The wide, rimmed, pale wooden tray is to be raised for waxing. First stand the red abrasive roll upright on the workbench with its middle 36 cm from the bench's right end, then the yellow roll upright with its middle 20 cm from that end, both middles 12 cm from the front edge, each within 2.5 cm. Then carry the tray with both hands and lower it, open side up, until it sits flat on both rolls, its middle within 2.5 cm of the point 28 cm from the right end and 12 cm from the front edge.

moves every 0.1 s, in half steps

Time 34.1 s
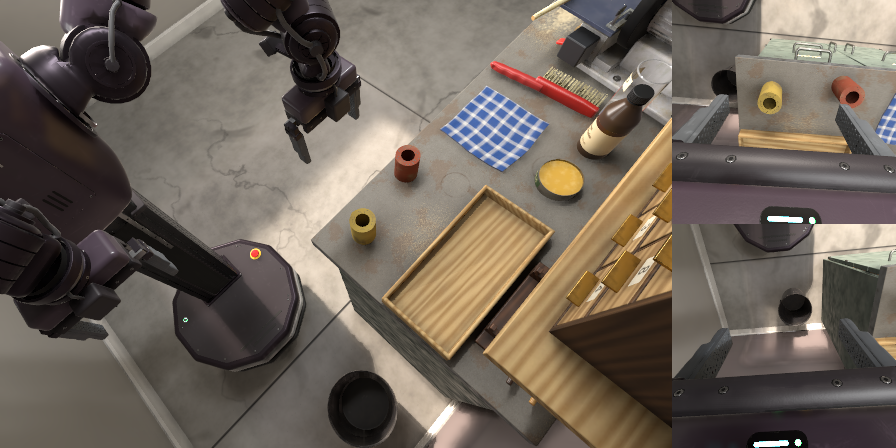C566 R420622277500600500570500571110e366538226 L486633348500600500570500571110e443543406

R497500500 L497498500
R496502499 L497502500
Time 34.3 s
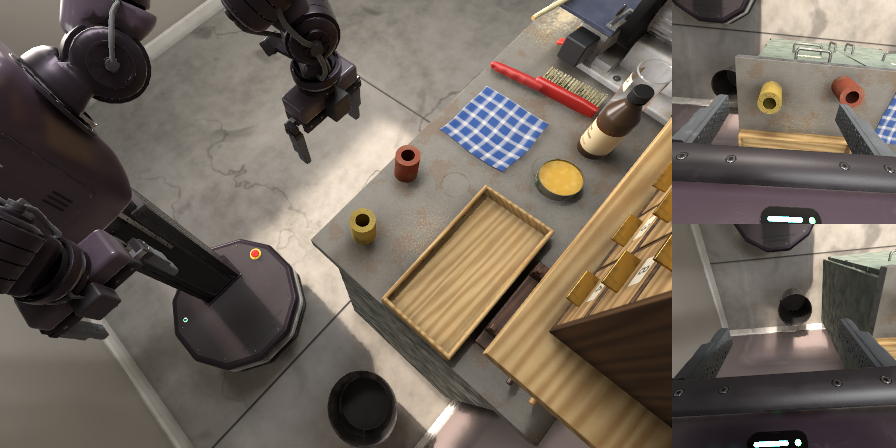C566 R420622277500600500570500571110e366538226 L486633348500600500570500571110e443543406

R496510499e502512501 L496510499e504512498
R497522500e502526501 L496522499e501526498
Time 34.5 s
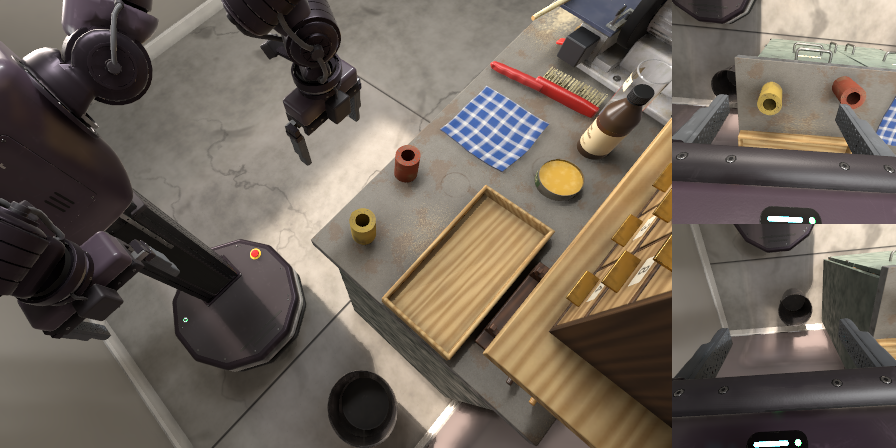C566 R420624277500600500570500571110e366539226 L486635348500600500570500571110e443544406

R497534500e502536501 L497532500e501538498
R497542500e503542500 L497542500e504542498
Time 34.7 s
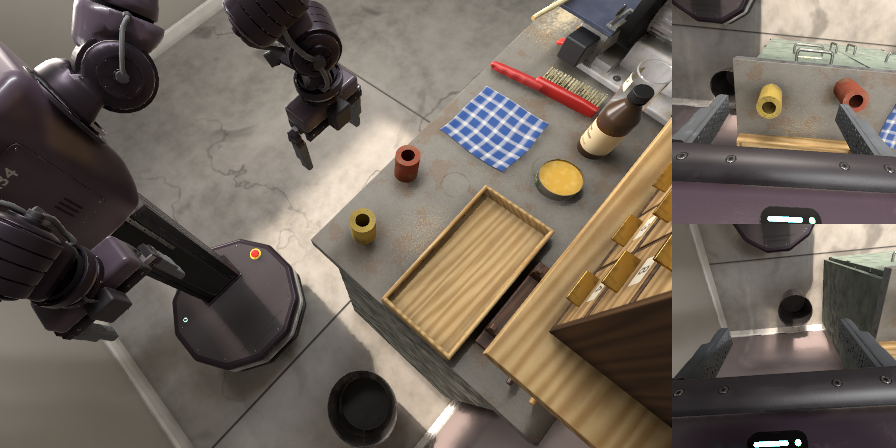C566 R420627277500600500570500571110e366543226 L486638348500600500570500571110e443548406

R496552499e506546499 L497552500e508546499
R496550499e506546499 L497550500e507546500
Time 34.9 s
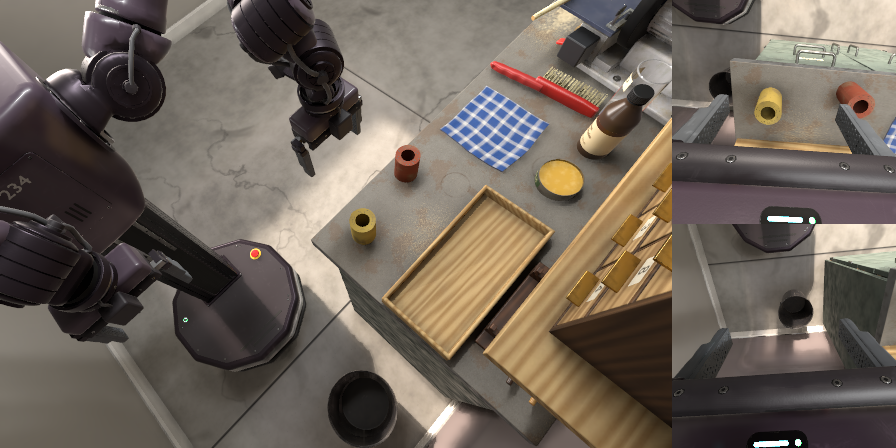C566 R420634277500600500570500571110e366548226 L486645348499600500570501571110e443553406

R497542500e503542500 L497542500e503542500
R497538500e502540501 L496538499e503540500
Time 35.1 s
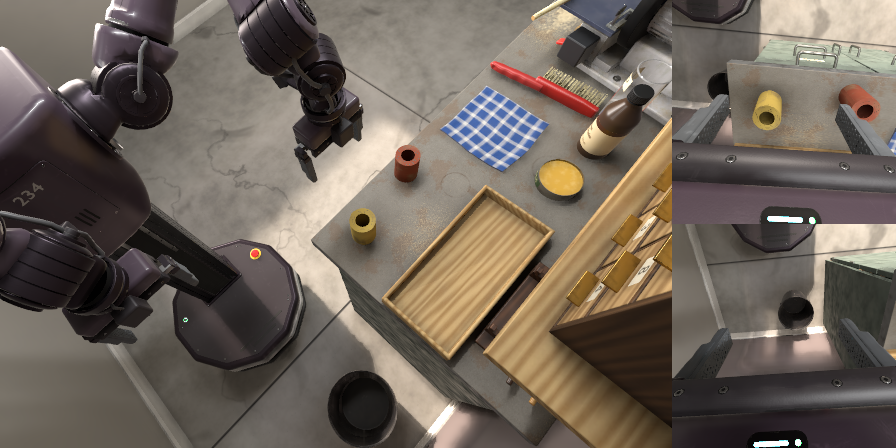C566 R420639277500600500570500571110e367553226 L486650348499600500570500571110e443558406

R496536499e502540501 L496534499e501540498
R496542499e502542501 L497538500e504542498
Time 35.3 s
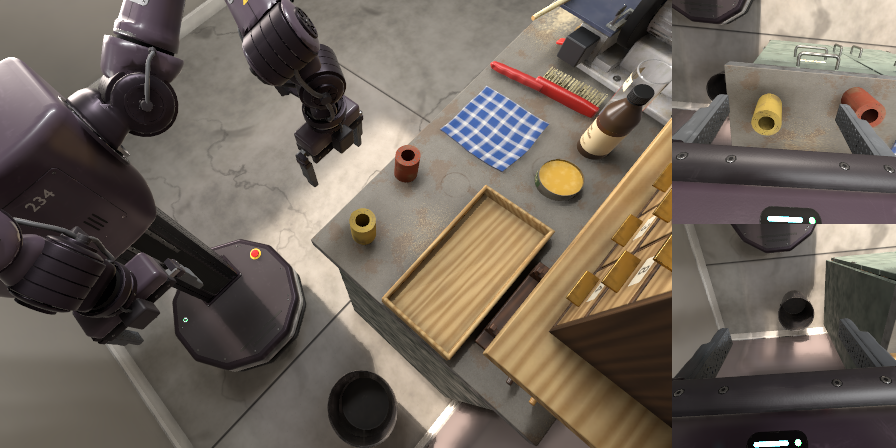C566 R420643277500600500570500571110e366557226 L486654348500600500570500571110e443563406

R497540500e502542501 L497538500e503542500
R497538500e502540501 L497538500e503542500
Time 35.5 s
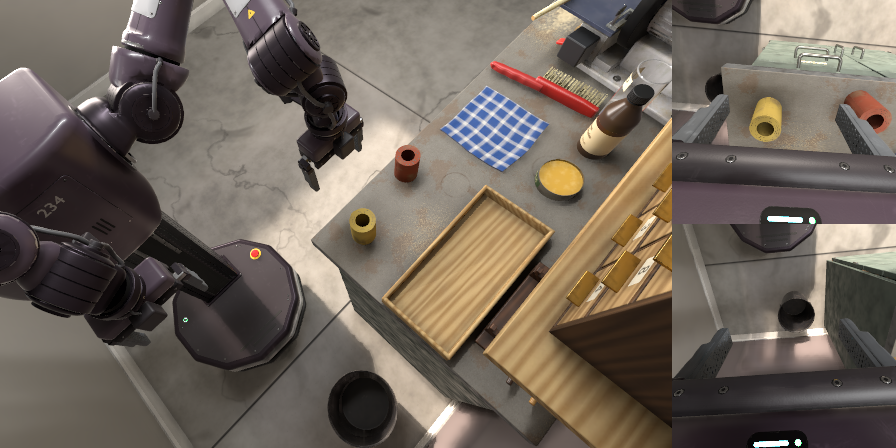C566 R420648277500600500570500571110e367562226 L486659348500600500570500571110e443567406

R497538500e502540501 L497538500e503540500
R497538500e502540501 L497538500e504540498
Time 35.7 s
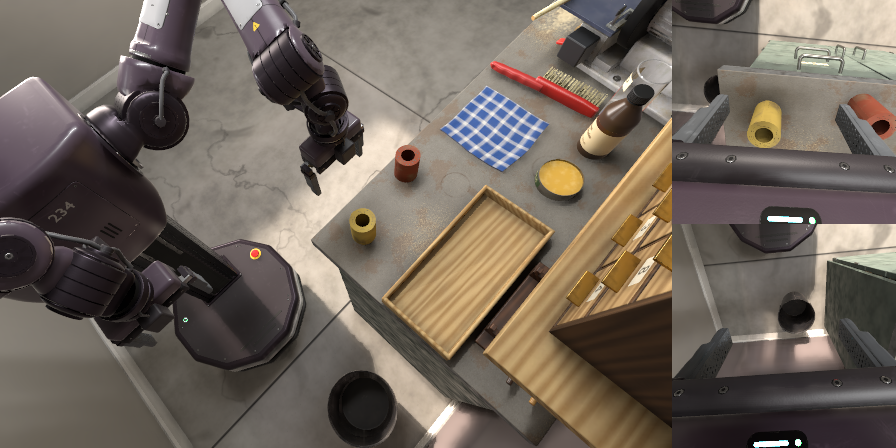C566 R420651277500600500570500571110e366566226 L486662348500600500570500571110e443572406

R497540500e502542501 L496538499e504540498
R497540500e502542501 L496538499e501540498
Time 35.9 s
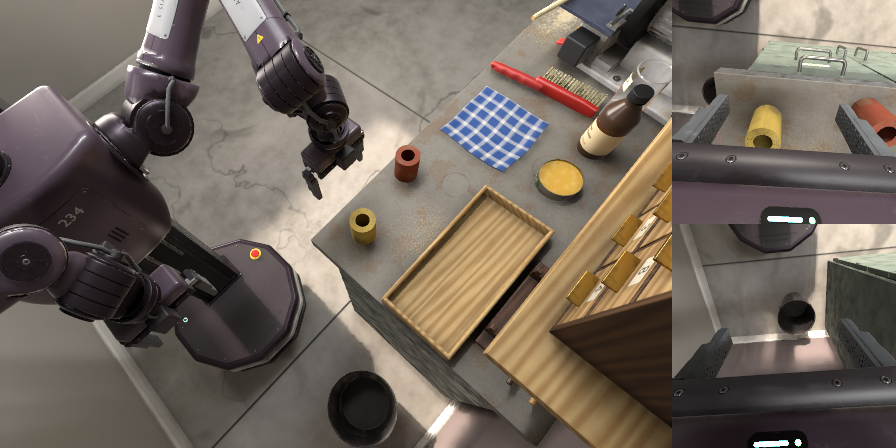C566 R420657277500600500570500571110e367571226 L486668348500600500570500571110e443576406

R496542499e502542501 L497540500e503542500
R496540499e502542501 L497540500e504542498
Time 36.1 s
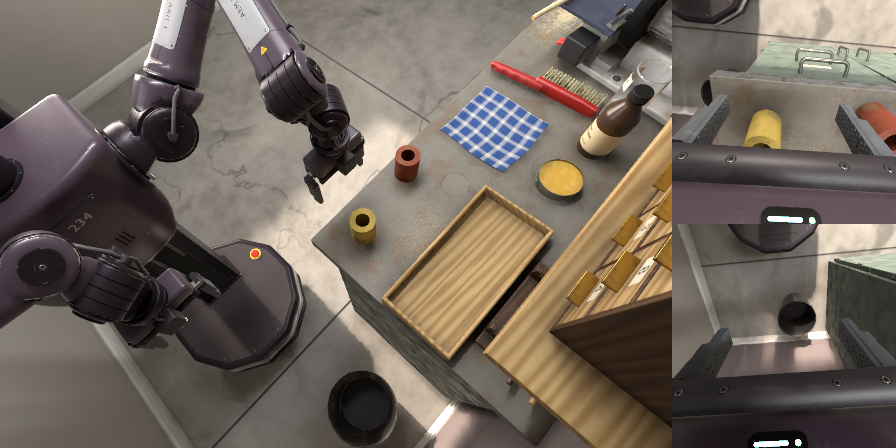C566 R420661277500600500570500571110e367576226 L486672348500600500570500571110e443581406

R497534500e499540502 L497536500e501540498
R497524500e498534503 L497524500e497534498
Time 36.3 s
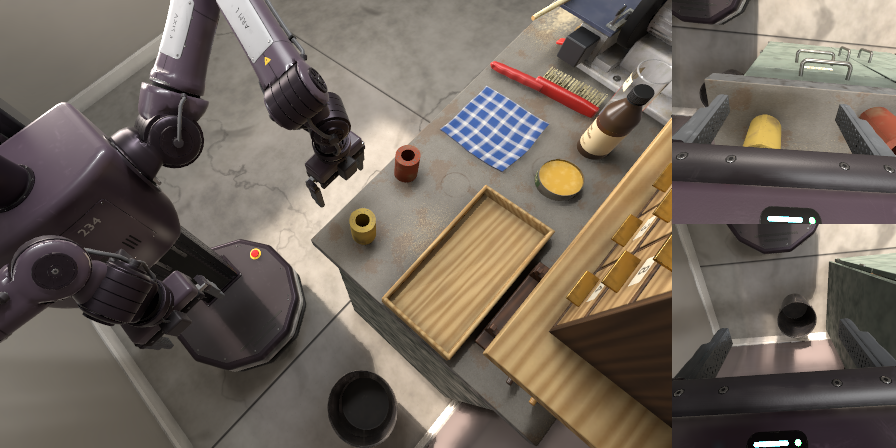C566 R420665277500600500570500571110e366580226 L486676348499600500570500571110e443585406

R498512499e499520502 L497510500e498520499
hold
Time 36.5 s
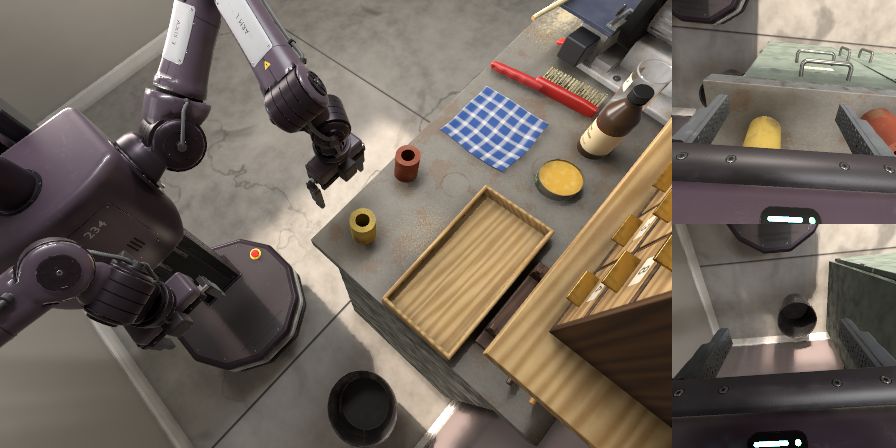C566 R420666277500600500570500571110e366583226 L486677348500600500570500571110e442588406

hold
hold
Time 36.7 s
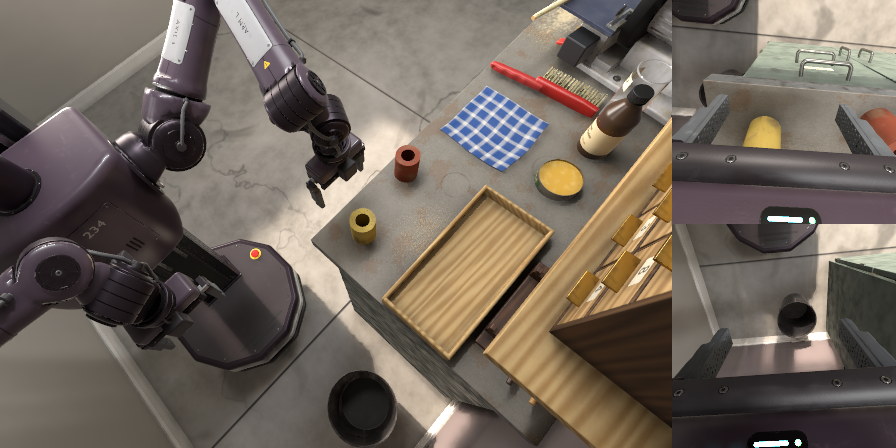C566 R420666277500600500570500571110e366583226 L486677348500600500570500571110e442588406

hold
hold
L503498502500506500500
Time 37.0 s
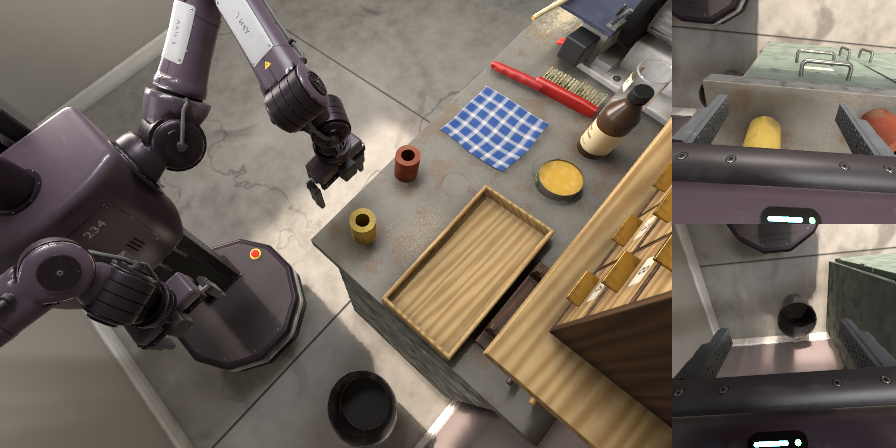C566 R420666277500600500570500571110e366583226 L486677348500600500570500571110e443588406

L510498507503514500500
L524496515504524501500
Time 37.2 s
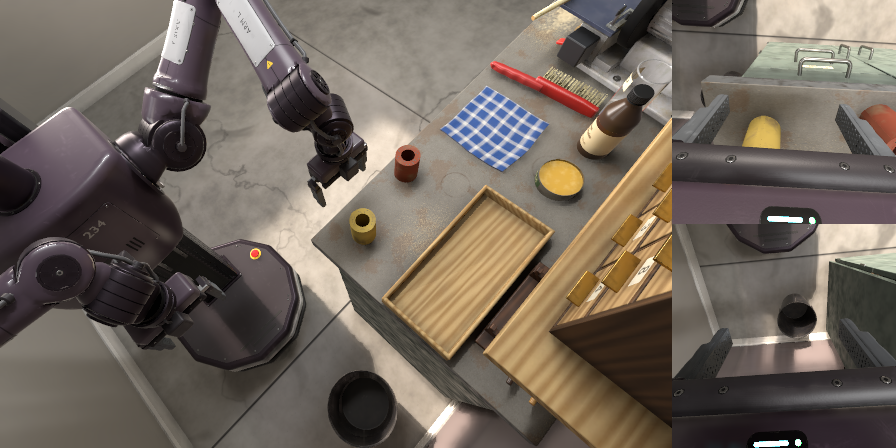C566 R420666277500600500570500571110e366583226 L488677349500600501574500567110e443587406

L536494519506532502500
R497500500 L544492522507536500500
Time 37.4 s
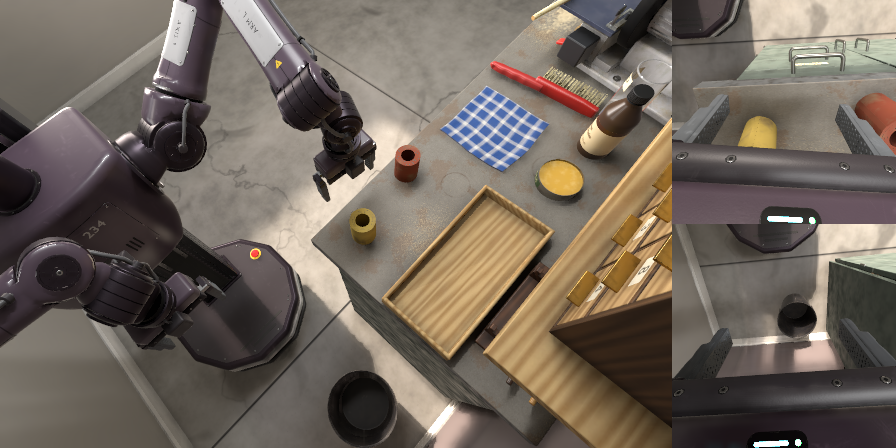C566 R420666277500600500570500571110e366583226 L492676351499600503582499558110e445586403

L548492522507538500475
L547492524506538502500
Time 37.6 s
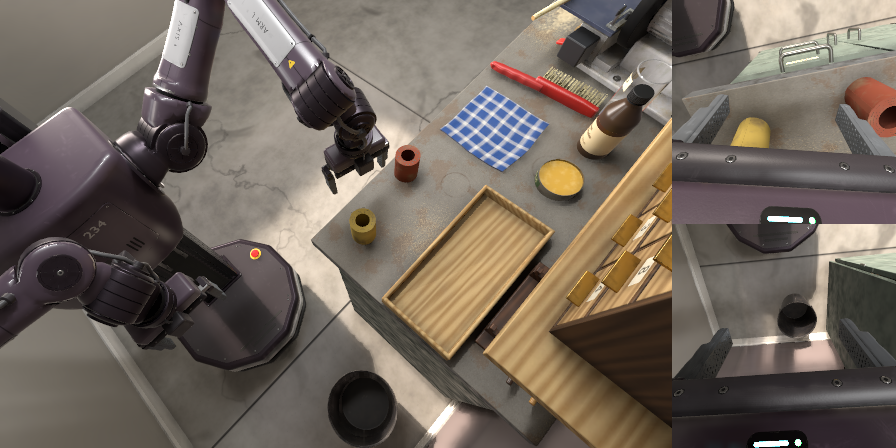C566 R420666277500600500570500571110e366583226 L497676353499600506589498545110e447584400

L547492524506538502500
L550490523507538500500
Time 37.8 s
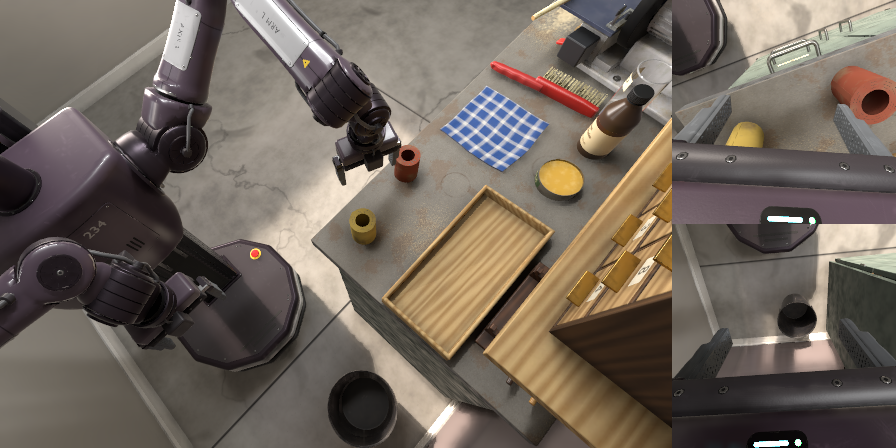C566 R420666277500600500570500571110e366583226 L503675356499600508595499532098e449582397

L550490523506538499500
L548492525506538499500
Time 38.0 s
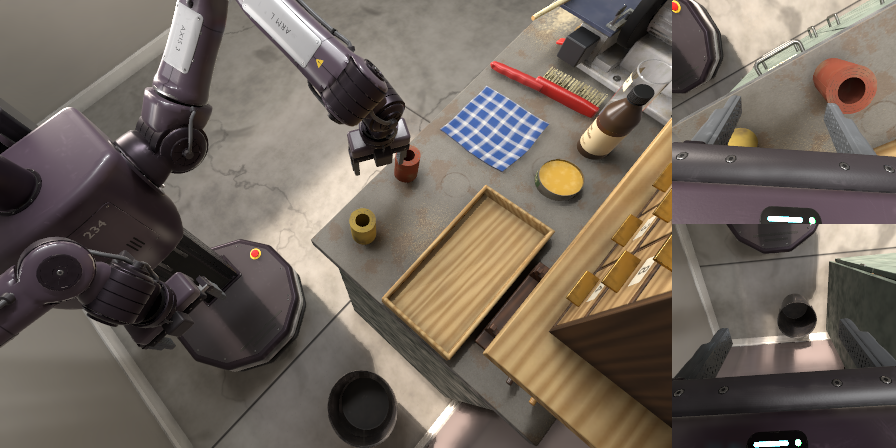C566 R420666277500600500570500571110e366583226 L509674359500599510598498518085e450581393

L548492525507538500500
L548490522507538500500e524498470
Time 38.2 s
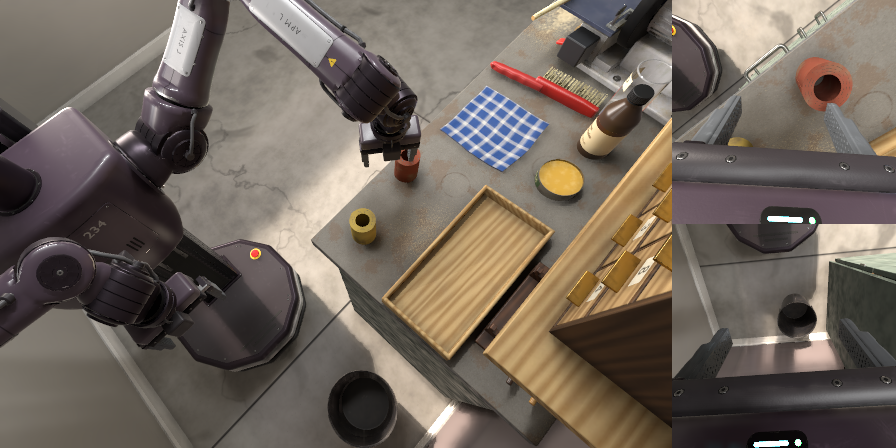C566 R420666277500600500570500571110e366583226 L515674361501599513600499503085e452579390

L546490521507536500500e524504478
L538494520506532502500
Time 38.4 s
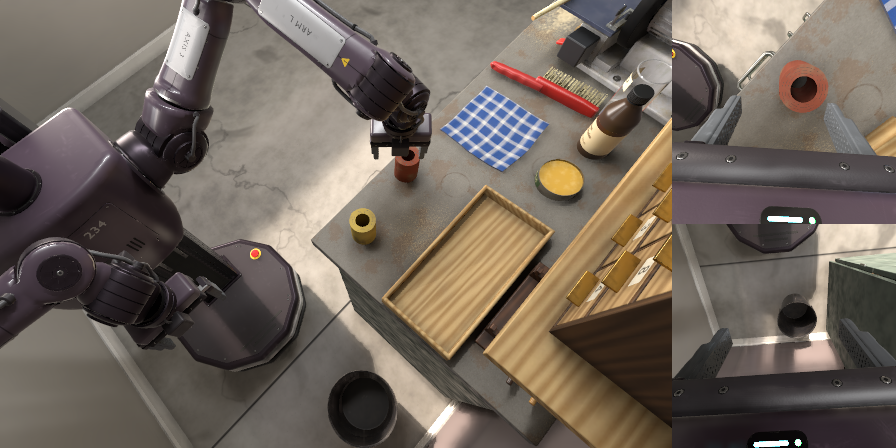C566 R420666277500600500570500571110e366583226 L520673364503599515599499489085e454580388

L527494514504528501500
L514494508503518500500
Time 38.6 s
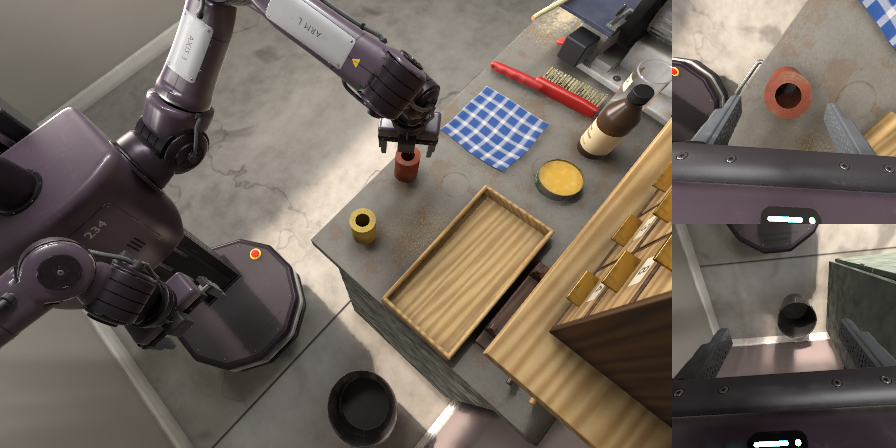C566 R420666277500600500570500571110e366583226 L523673365503599516598500480085e456579385

L505496504501508498500
hold
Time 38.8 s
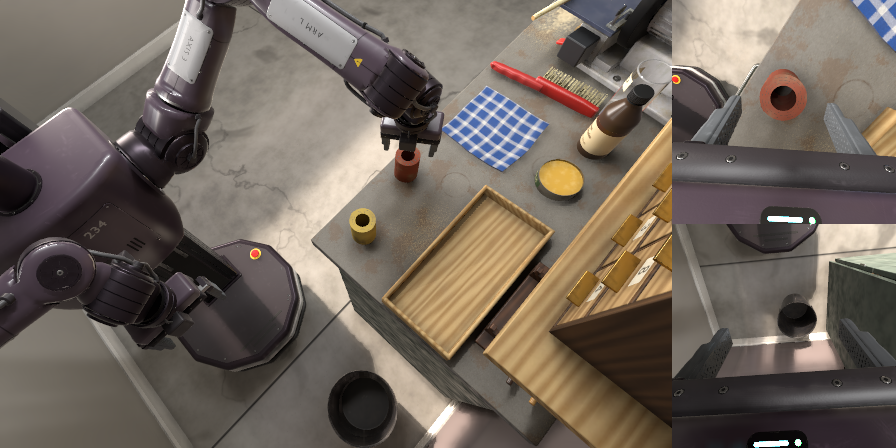C566 R420666277500600500570500571110e366583226 L525672366504599517597501475085e456579385

L497498500
hold
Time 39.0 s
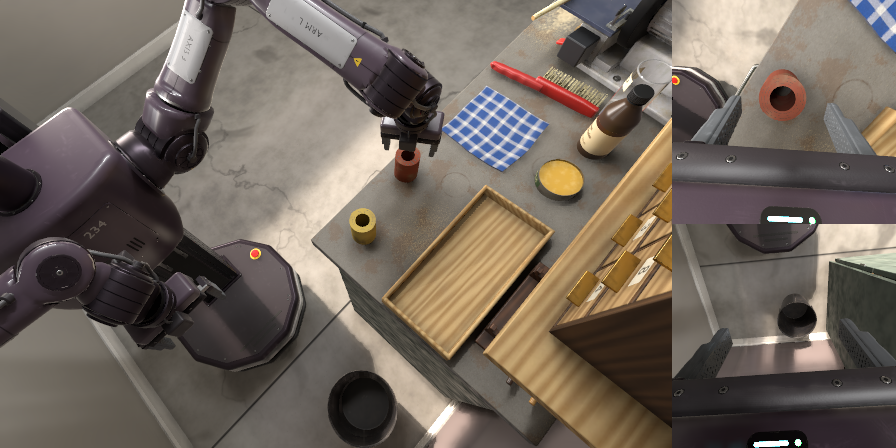C566 R420666277500600500570500571110e366583226 L525672366504599517597500474085e456579385

hold
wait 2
L493496500
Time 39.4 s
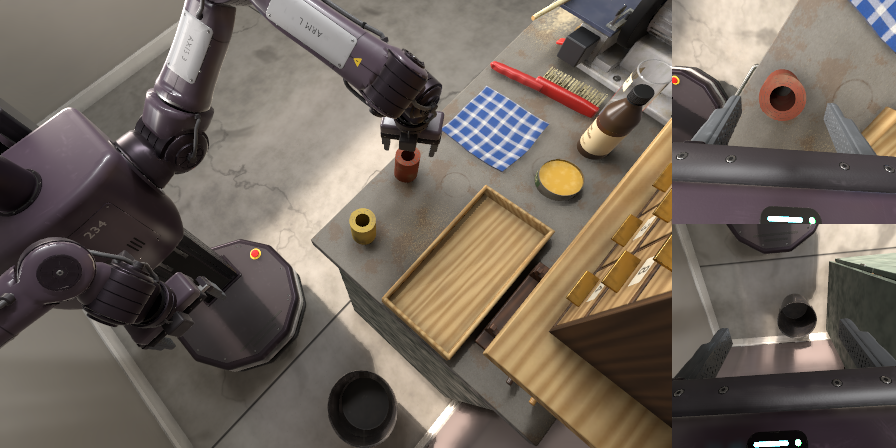C566 R420666277500600500570500571110e366583226 L525672366504599517597500474085e456579385

hold
hold
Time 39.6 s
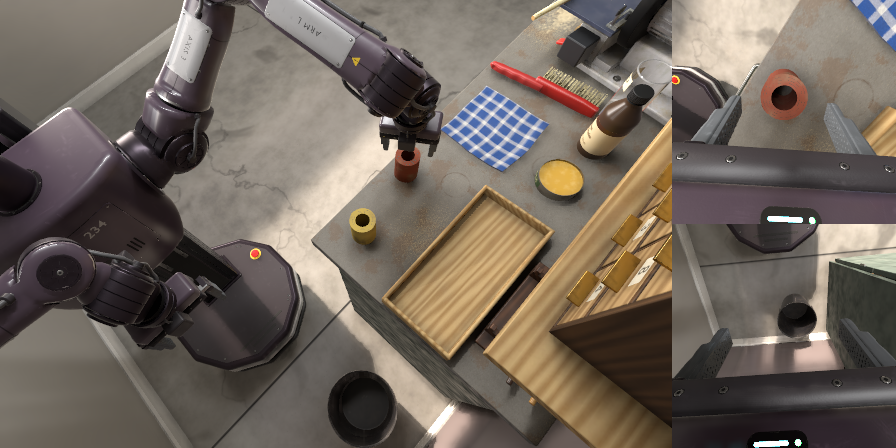C566 R420666277500600500570500571110e366583226 L524672366504599516597500474085e455579385

hold
L498516503
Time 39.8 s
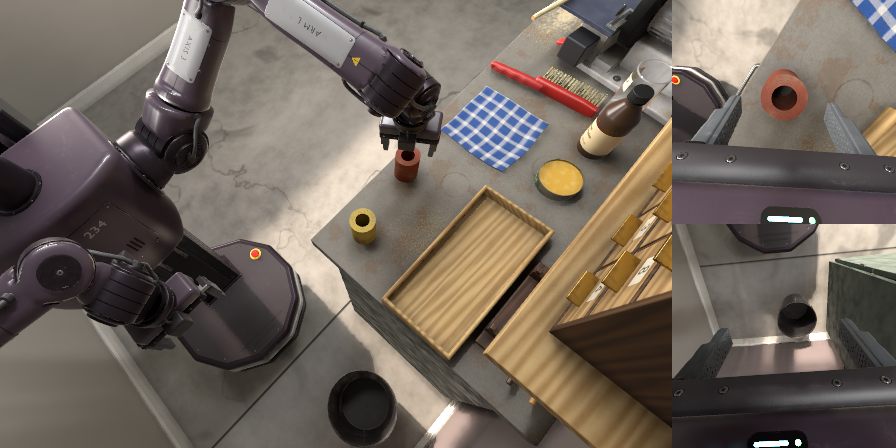C566 R420666277500600500570500571110e366583226 L524672366505599517597500474085e455579385

L498536503
L498564506
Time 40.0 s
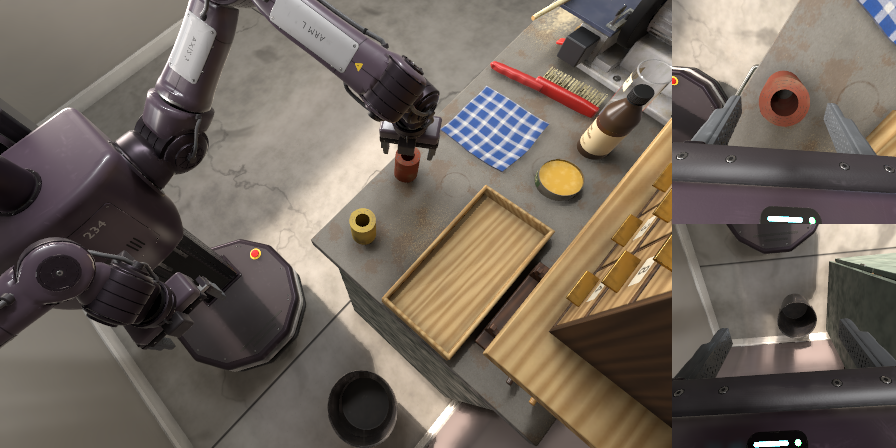C566 R420666277500600500570500571110e366583226 L524678366504599517597500474085e457581386

L496582509500500500460
L497572508500500500460
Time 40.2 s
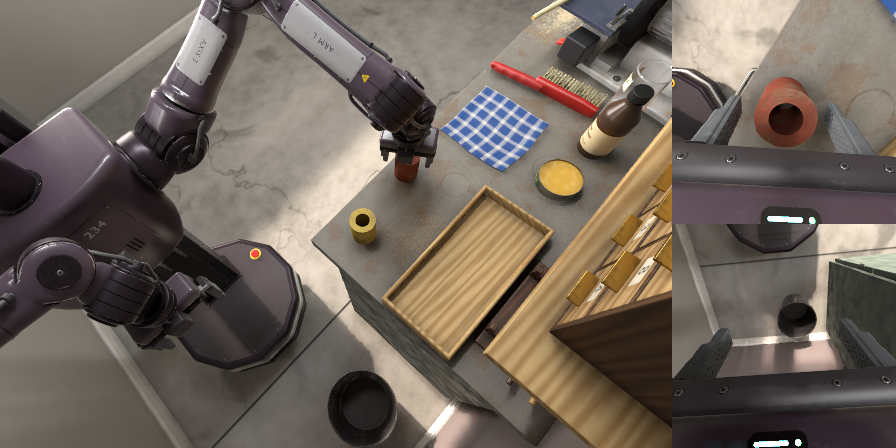C566 R420666277500600500570500571110e366583226 L524685367504599517597500474085e460585388

L496546505501500498460
L496520502
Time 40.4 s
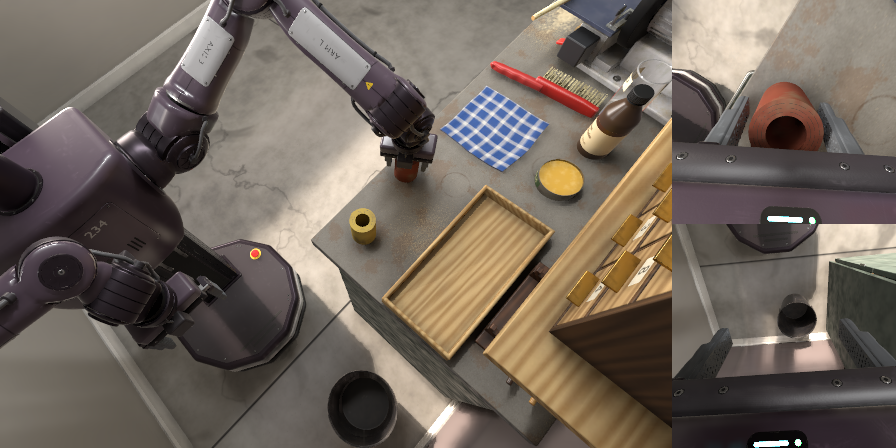C566 R420666277500600500570500571110e366583226 L525691368504598517597500475069e462587388

L496504499500500500475
hold
